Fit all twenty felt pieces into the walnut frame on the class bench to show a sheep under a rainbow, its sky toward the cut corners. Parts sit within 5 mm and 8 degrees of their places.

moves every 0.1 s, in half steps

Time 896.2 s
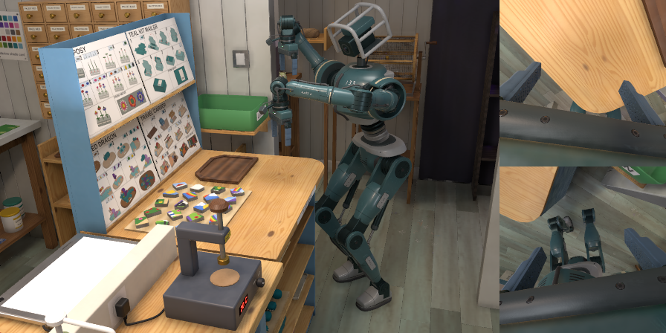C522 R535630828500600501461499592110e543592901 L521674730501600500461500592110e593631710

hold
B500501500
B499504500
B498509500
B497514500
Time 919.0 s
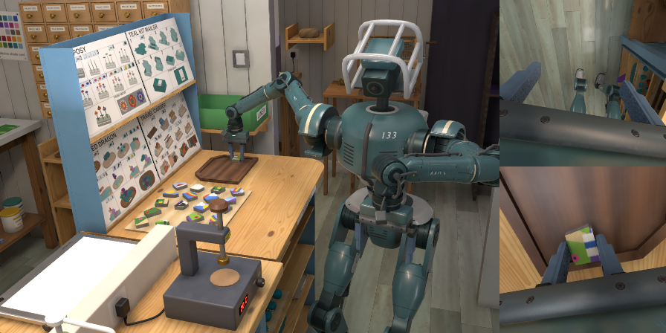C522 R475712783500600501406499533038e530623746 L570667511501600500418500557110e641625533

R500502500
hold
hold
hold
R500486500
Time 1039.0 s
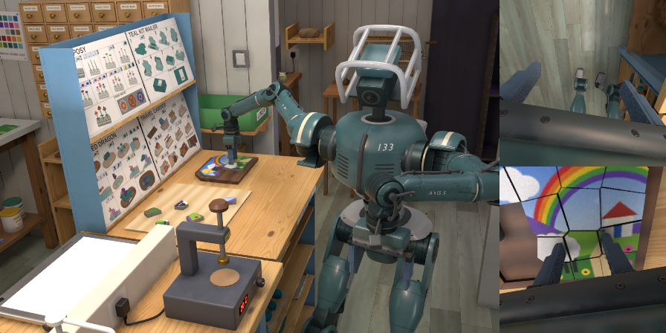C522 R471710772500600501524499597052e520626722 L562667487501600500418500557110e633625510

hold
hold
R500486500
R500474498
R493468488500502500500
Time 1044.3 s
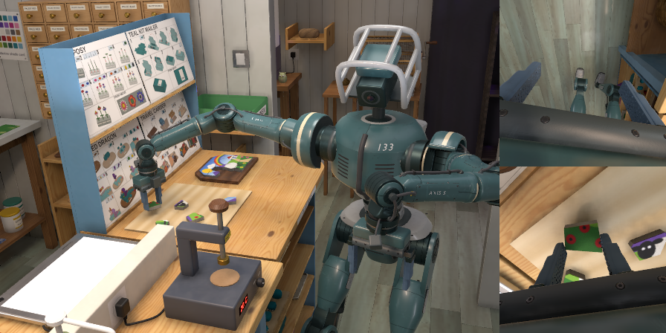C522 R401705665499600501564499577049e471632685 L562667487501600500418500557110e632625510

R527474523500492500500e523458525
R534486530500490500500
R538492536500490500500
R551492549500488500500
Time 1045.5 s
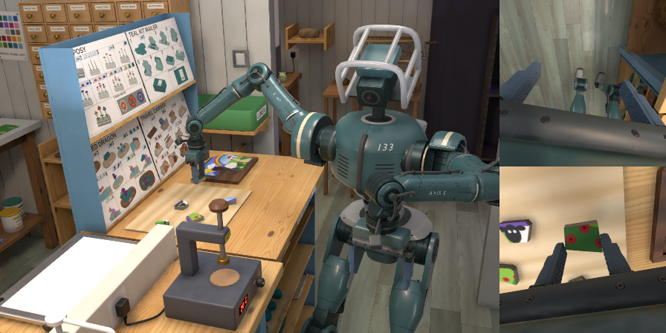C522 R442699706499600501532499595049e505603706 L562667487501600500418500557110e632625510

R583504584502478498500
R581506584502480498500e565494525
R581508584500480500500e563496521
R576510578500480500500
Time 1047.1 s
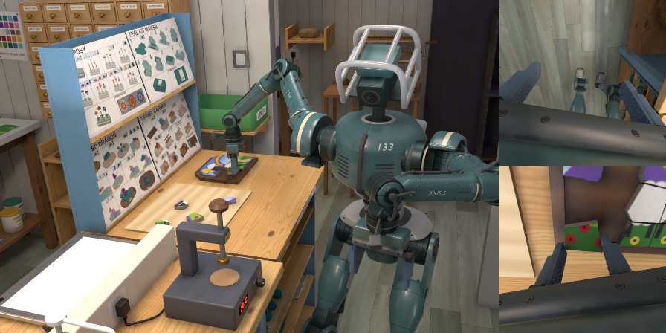C522 R474706737500600501505499600049e526603714 L562667487501600500418500557110e633625510

R498514500
R500516500500500500500
R500520500
R502518498
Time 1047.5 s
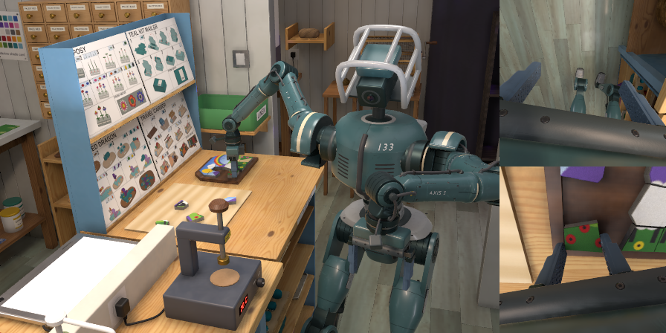C522 R474710737500600501506499600049e524605715 L562667487501600500418500557110e633625510

R502512496
R502506498
R500504500500500500510
R500504500
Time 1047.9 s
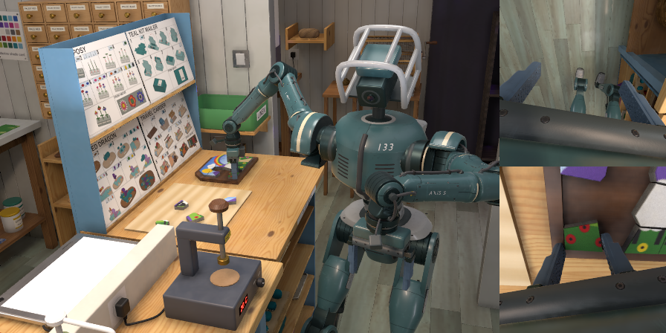C522 R474712737500600501506499600057e524606715 L562667487501600500418500557110e633625510

hold
hold
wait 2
R500486500
R500470498
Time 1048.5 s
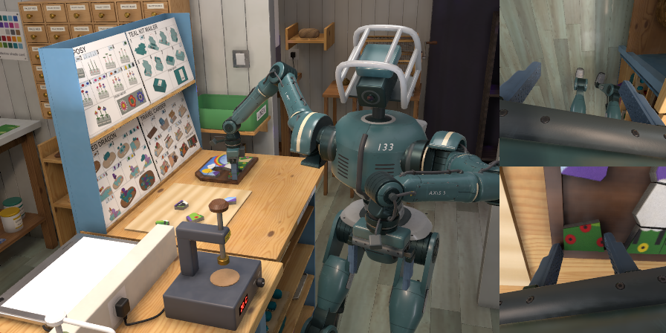C522 R474712737500600501506499600059e524605715 L562667487501600500418500557110e633625510

R495460488500498500500
R491456474500494500500e503468480
R479466449500488500500e491466474
R470480424500482500500e479472475
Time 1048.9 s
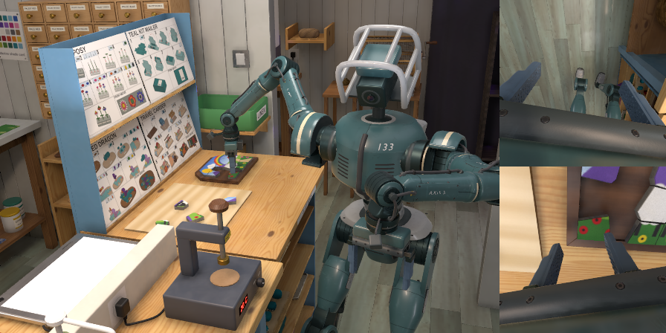C522 R471702731500600502501498600059e525599711 L562667487501600500418500557110e633624510

R463490406500478500500e471478474
R460490396500476500500e464480472
R458492394498476500500e460486472
R458494394498476500500
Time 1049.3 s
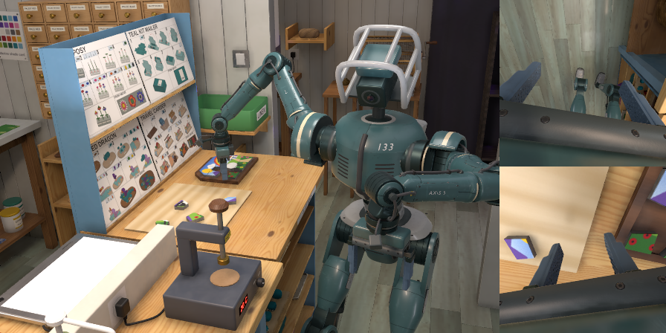C522 R462700709500600502484498599059e517594705 L562667487501600500418500557110e633625510

R458498392498476500500
R458500390500474500500
R458502392500474500500
R458504394498476500500e442510471
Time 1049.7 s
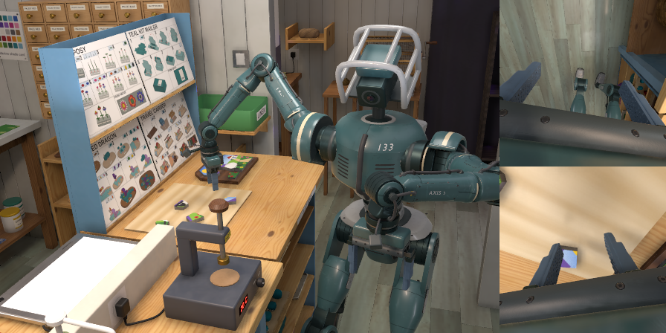C522 R453700685500600502465498594059e506595699 L562667487501600500418500557110e632625510

R456506394498476500500
R458508396500476500500
R461512402500478502500
R465514416498480502500
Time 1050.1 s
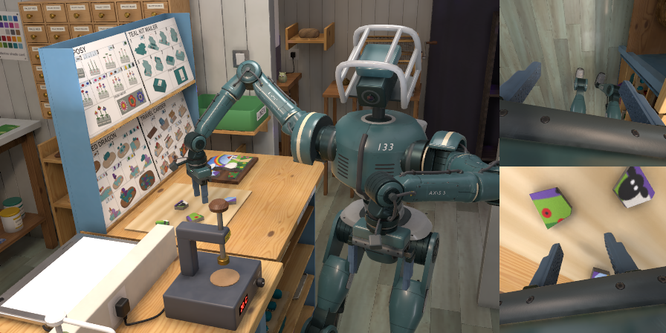C522 R445701665500600502451498587059e493600693 L562667487501600500418500557110e633624510

R475516439498486500500
R486518465498492500500e473518483
R493512482e487506489
Re496504498
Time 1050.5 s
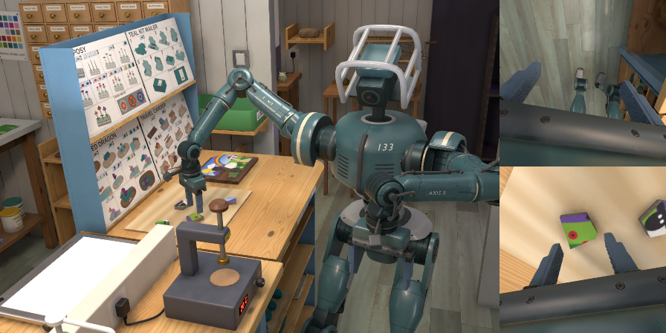C522 R440705654500600501443499582059e486604689 L562667487501600500418500557110e633625510

hold
hold
R500512502
R500524502
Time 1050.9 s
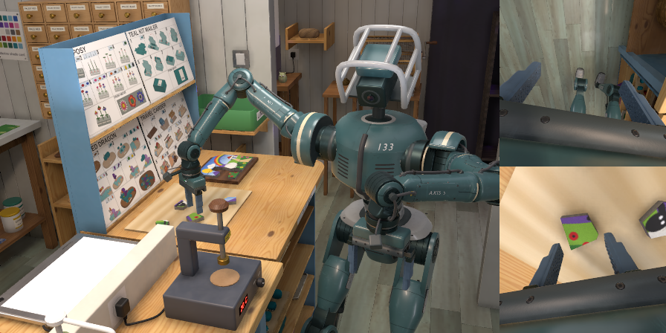C522 R440706654499600501443499582059e486605690 L562667487500600500418500557110e633625510

R500530500
R500528500
R500522500
R500514500
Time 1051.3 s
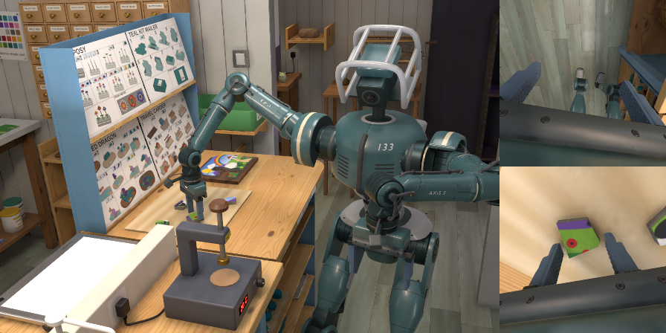C522 R440712654499600501443499582059e484608689 L562667487501600500418500557110e632625510

hold
hold
R500500500502500500484
hold
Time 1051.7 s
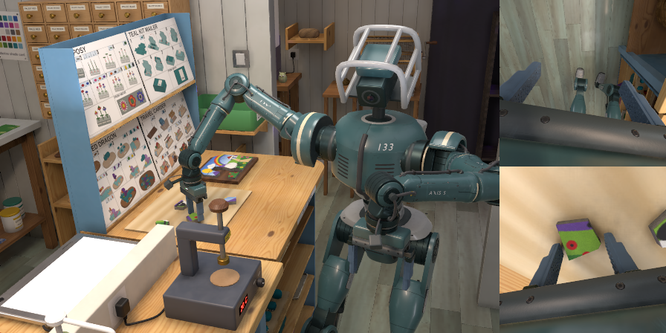C522 R440713654499600501443498582058e483609689 L562667487501600500418500557110e632625510

hold
hold
hold
hold
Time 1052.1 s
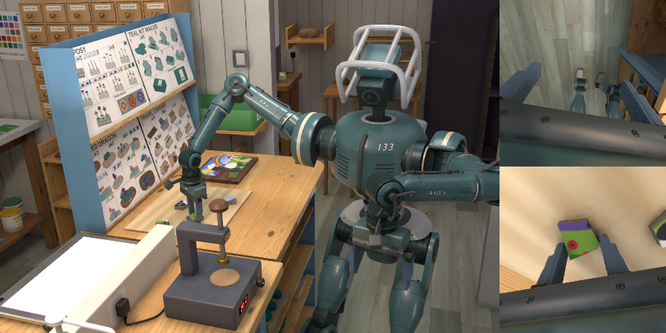C522 R440713654499600502443498582045e483609689 L562667487501600500418500557110e633625510

hold
R500488500
R500474502
R503454512500504500500
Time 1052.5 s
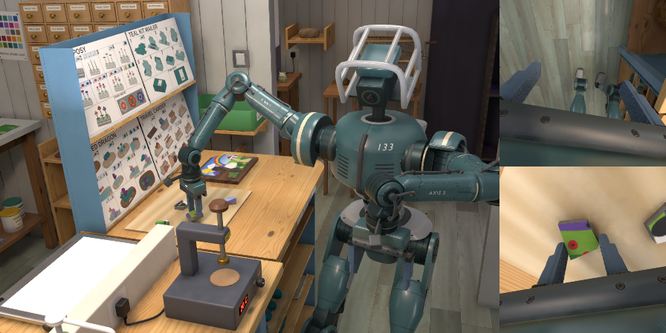C522 R440709654499600502443498582044e484607689 L562667487501600500418500557110e632625510

R507444528500508500500
R515456553500516500500
R522476579500524500500e549464519
R525486597500530500500e551468521
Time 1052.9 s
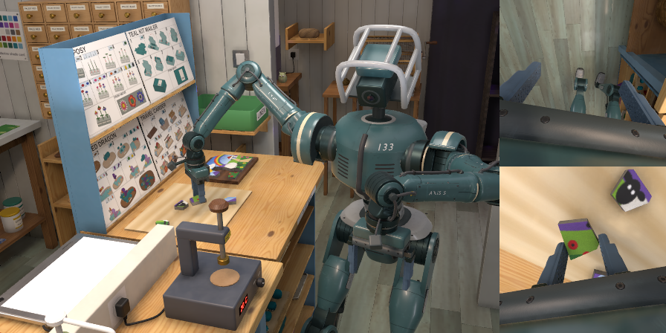C522 R444701668499600502456498590044e494599693 L562667487501600500418500557110e632625510

R528490607500534500500e553476525
R530494611500536498500e551484525
R530496611500536498500e545490526
R530498611502534500500
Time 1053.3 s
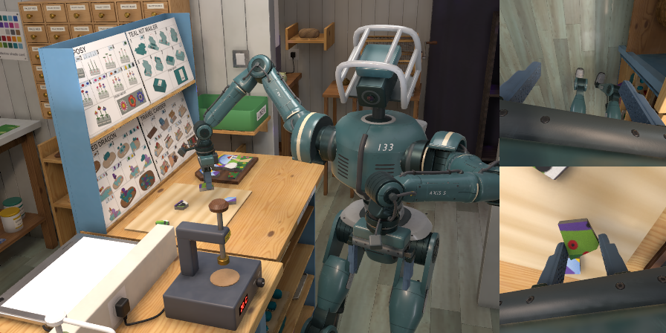C522 R450699692500600501481499598044e505595699 L562667487500600500418500557110e633625510

R530500611502534500500
R528502611500536500500
R528504611500536500500
R528506611502534500500
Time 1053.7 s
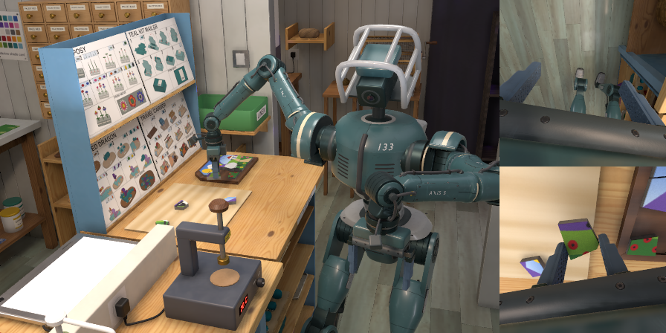C522 R457700716500600501508499600044e513597705 L562667487501600500418500557110e633625510

R528510609502534500500e517518521
R527512601500532500500e511522521
R523514587500528500500
R515518563502520500500
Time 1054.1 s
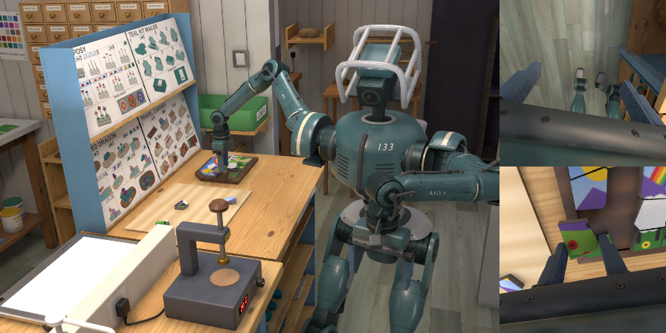C522 R462702735499600501528499596044e517602710 L562667487500600500418500557110e632625510

R510518538502512500500
R505510518
R500504506
hold
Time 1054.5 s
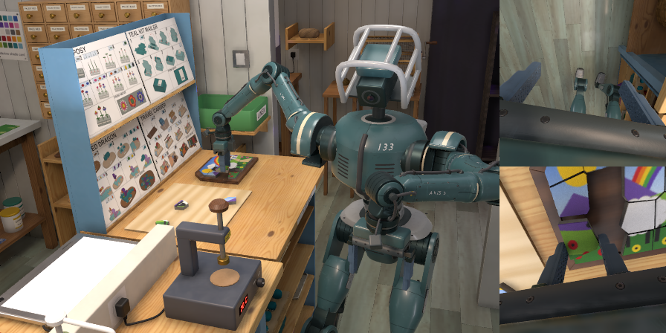C522 R464705740500600501533499594044e517604712 L562667487501600500418500557110e633625510

hold
hold
hold
R500506502
R498512502
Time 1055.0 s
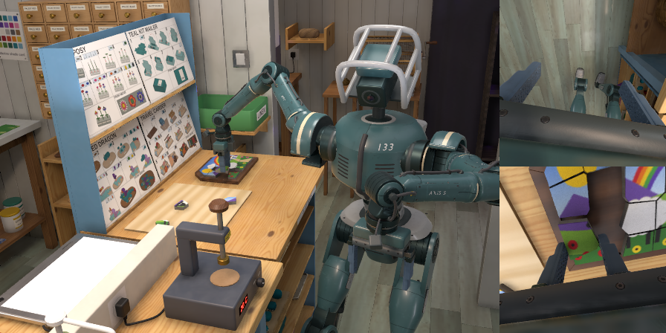C522 R464705740500600502533499594044e516605712 L562667487501600500418500557110e633625510

R498516502
R500516500
R500516500
R500518500
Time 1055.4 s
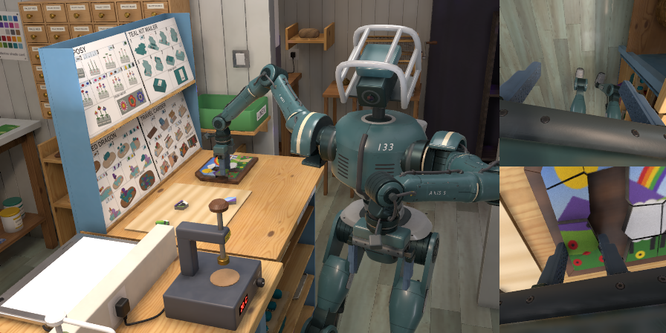C522 R464709741500600502533499594044e515607713 L562667487501600500418500557110e633625510

R500518500
R500514498
R500508498
R500506498500500498510
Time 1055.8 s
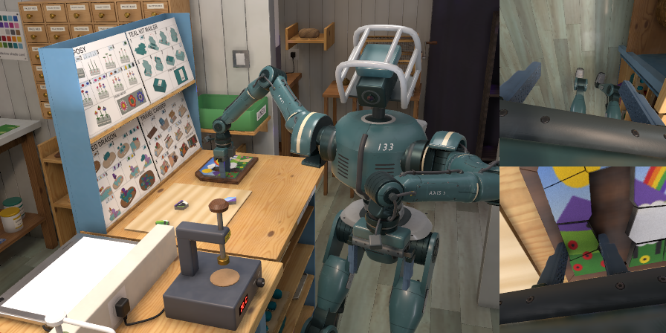C522 R463712740500600502533499594044e514608714 L562667487501600500418500557110e633625510

hold
hold
hold
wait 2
R500486502
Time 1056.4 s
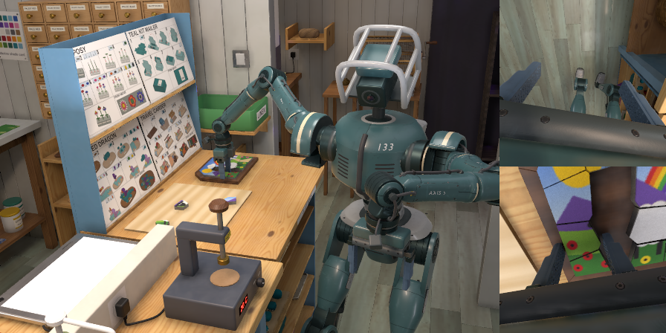C522 R463712740501600501533498594054e513609714 L562667487501600500418500557110e632625510

R500472500
R495460488500498502500
R486458471500496500505
R473468445500492500500e487470475
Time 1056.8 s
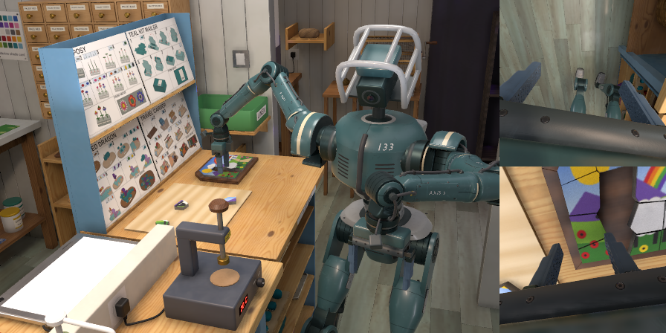C522 R461703736500600502531498595059e516604712 L562667487501600500418500557110e632625510

R460482420500490500500
R451488401500488500500
R444490391498486500500
R444492389498484500500e454490464
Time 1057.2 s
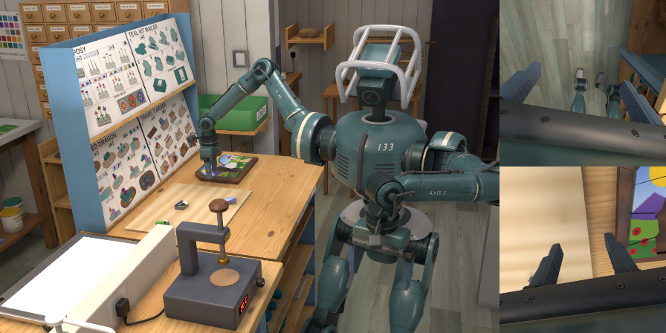C522 R450701714500600501522499598059e509599705 L562667487501600500418500557110e632625510

R442494387500484500500
R444496387500486500500
R444498389498486500500
R442500389498486500500
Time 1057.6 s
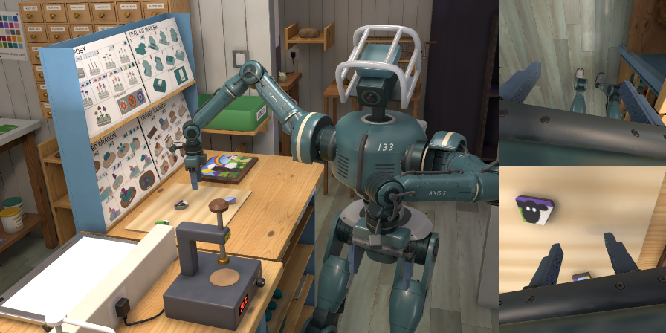C522 R439700692500600502512498599059e498600697 L562667487501600500418500557110e633625510

R442502389500486500500e444520463
R442504389500486500500e442526459
R442504389498484500500e442536463
R442506389498484502500e444544463
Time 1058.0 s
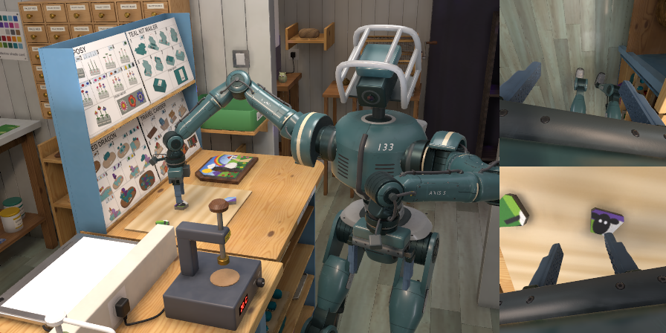C522 R426701668500600502500498600059e485606689 L562667487501600500418500557110e633624510

R442508391498486502500e444552459
R446510399500488500500e447554455
R453510410500490500500e455546452
R467514438498492502500e468532460
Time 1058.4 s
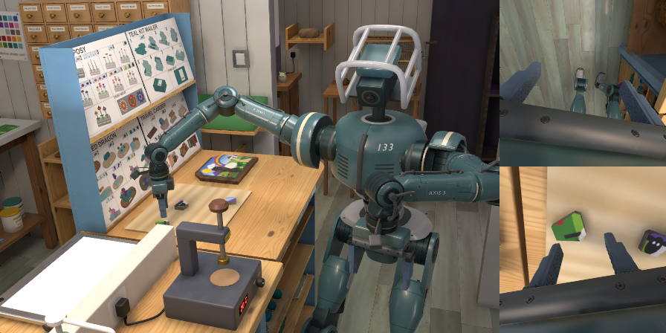C522 R413703644500600502490498599059e473617679 L562667487501600500418500557110e633625510

R478516461498494502500
R489510481
hold
hold
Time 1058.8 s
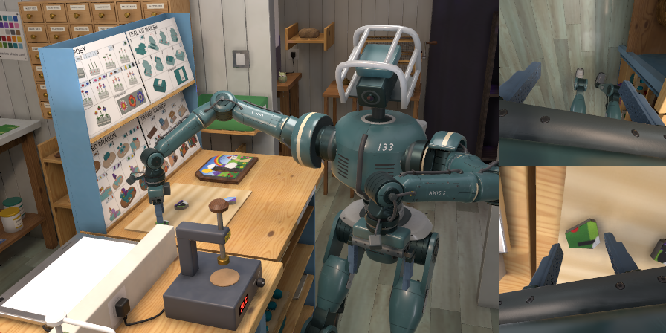C522 R411705641500600502488498599059e470620674 L562667487501600500418500557110e632625510

hold
R500512500
R500522500
R500528500
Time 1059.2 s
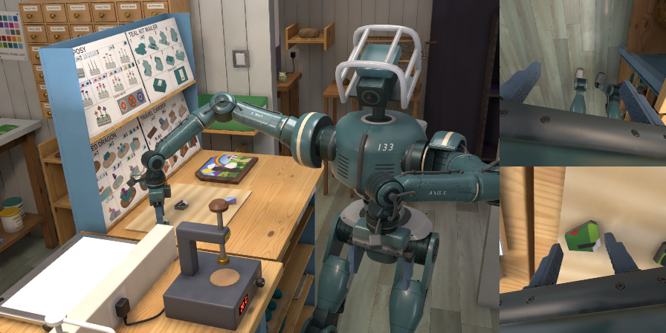C522 R411708640500600502488498599059e470621674 L562667487501600500418500557110e633625510

R500528500
R500522500
R500514500
hold
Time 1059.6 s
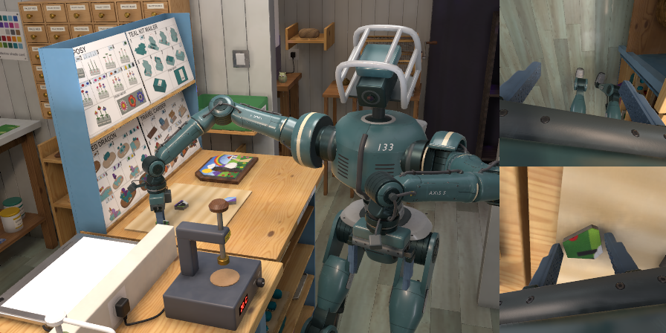C522 R411713640500600502488498599059e469623674 L562667487501600500418500557110e633625510

hold
R500500498498500502484
hold
R500500500500500500500
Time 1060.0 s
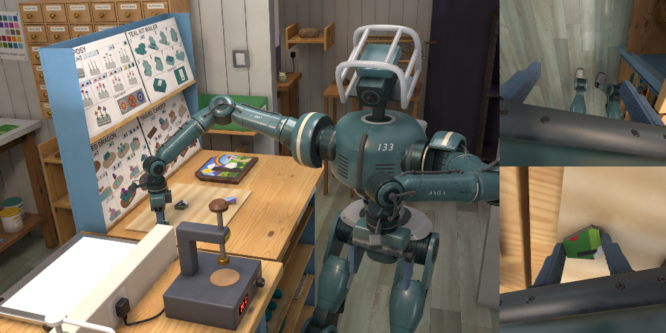C522 R412713640499600501488499599050e469623674 L562667487501600500418500557110e633625510

hold
hold
hold
hold
R500488500
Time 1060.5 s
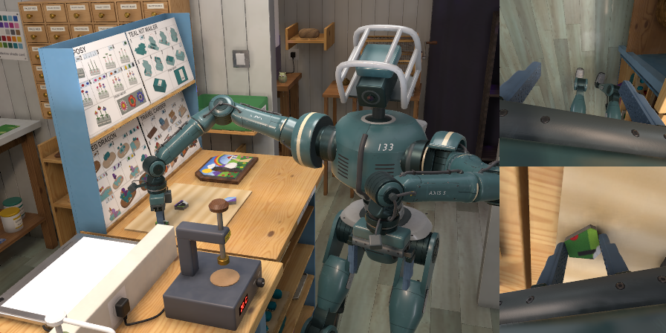C522 R411713640499600501488499599045e469623674 L562667487501600500418500557110e633625510

R502474502
R507456512500496500500
R515446525500490500500e524466529
R531458550500482500500e534456538
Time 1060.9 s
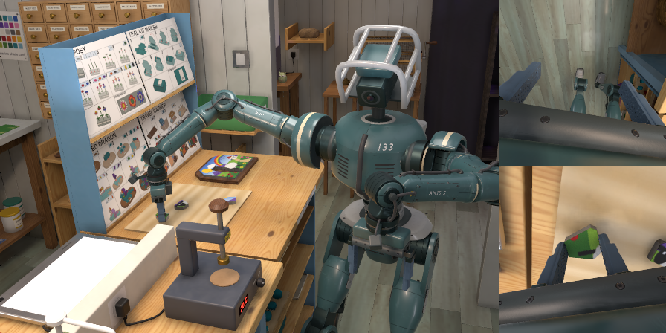C522 R413704643499600501485499599045e472618678 L562667487501600500418500557110e632625510

R544476574502476500500e543456550
R555488591502472498500e553456555
R560492603500468498500e559454553
R562494609500466500500
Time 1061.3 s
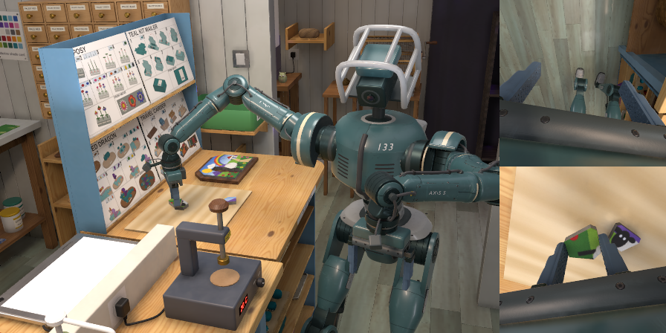C522 R424700662499600501465499594045e484608690 L562667487501600501418500557110e632625510

R562494609502466500500
R562496609502466498500
R562496609502466498500
R560498611502466500500
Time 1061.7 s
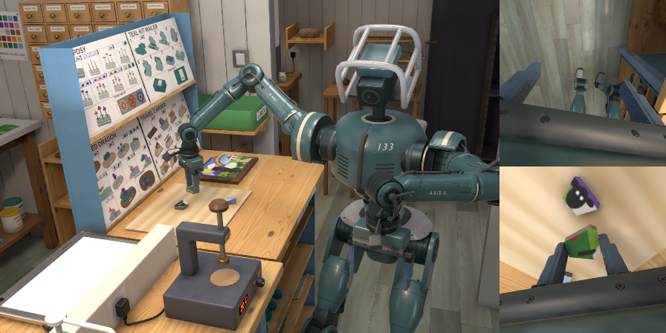C522 R438699686499600501443499582045e498602700 L562667487501600501418500557110e633624510

R560498611502468500500e566490538
R560500609500468498500e564498535
R560502609500466498500
R560504609502466500500e562508533
